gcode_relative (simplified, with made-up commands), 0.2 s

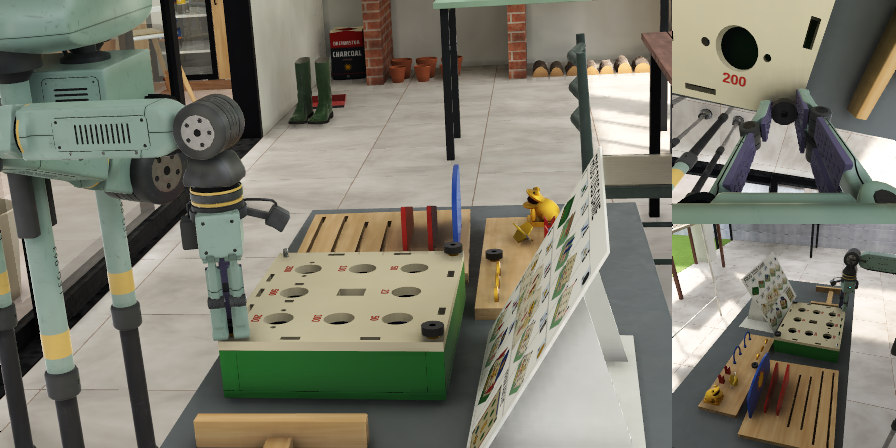R 472 -392 102, 0 0 -100, 24 -97 0, 25. Base. Camera 876 -1641 611, -20 94 -29, 98 18 -7

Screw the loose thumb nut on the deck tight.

G91 G1 X0.1 Y0.4 Z0.0 A0.1 B-0.1 C-23.1 S0.1
